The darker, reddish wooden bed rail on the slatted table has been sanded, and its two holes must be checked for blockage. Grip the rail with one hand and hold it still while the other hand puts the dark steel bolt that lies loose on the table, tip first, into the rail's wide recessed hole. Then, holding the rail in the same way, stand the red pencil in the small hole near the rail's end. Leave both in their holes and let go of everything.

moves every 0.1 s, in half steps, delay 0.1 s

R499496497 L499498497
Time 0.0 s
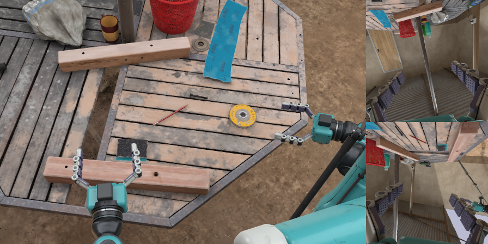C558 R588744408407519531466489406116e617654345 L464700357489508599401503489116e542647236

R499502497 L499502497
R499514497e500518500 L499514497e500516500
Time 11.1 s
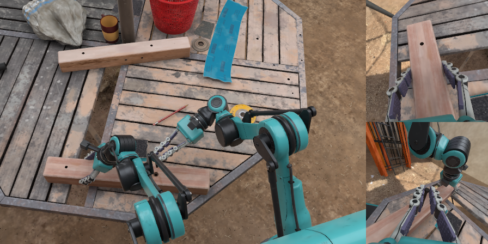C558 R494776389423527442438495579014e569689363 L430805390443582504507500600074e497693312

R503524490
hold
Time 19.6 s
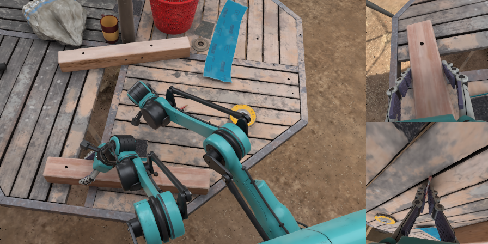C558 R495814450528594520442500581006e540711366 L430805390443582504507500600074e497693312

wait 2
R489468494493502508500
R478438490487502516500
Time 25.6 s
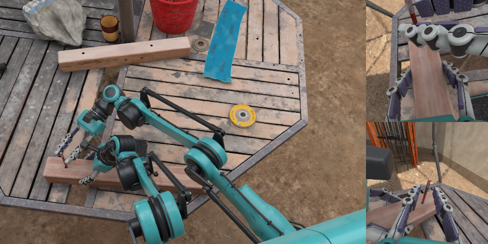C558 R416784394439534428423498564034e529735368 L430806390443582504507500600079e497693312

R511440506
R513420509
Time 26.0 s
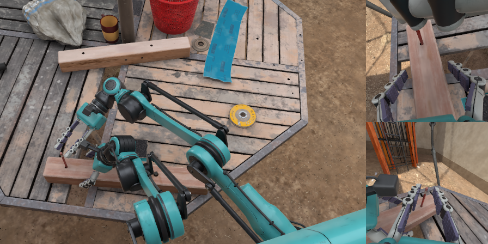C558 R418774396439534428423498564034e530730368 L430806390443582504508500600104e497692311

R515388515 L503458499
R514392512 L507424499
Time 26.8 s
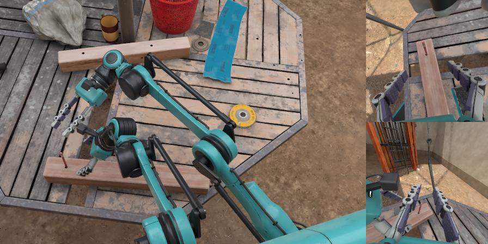C558 R421747400439534428423498564034e534723368 L433778389443582504508500600104e503681299

L503472499
hold
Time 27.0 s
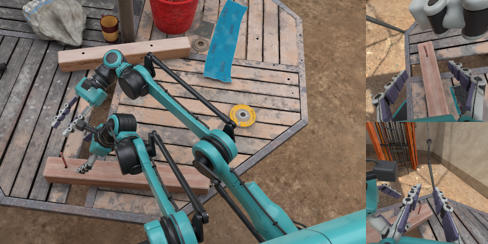C558 R421747400439534428423498564034e534723368 L433773389443582504508500600104e504680296

hold
hold
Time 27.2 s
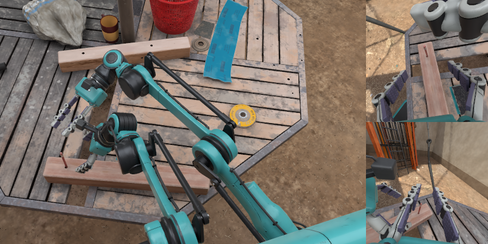C558 R421747400439534428423498564034e534723368 L433773389443582504508500600103e504680296

hold
hold
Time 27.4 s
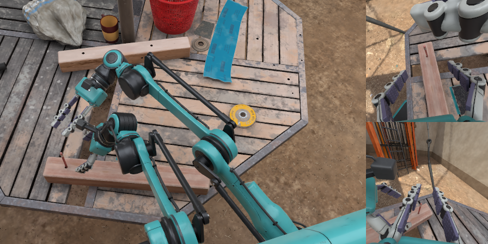C558 R421747400439534428423498564034e534723368 L433773389443582504508500600104e504680296

hold
L503498499
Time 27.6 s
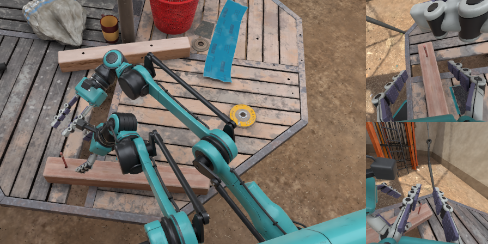C558 R421747400439534428423498564034e534723368 L433773389443582504508500600103e504680296

hold
hold
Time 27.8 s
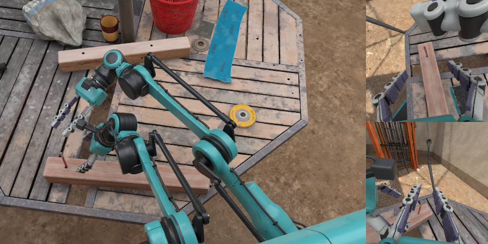C558 R421747400439534428423498564034e534723368 L433773389443582504508500600103e504680296

L501496498
hold
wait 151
done
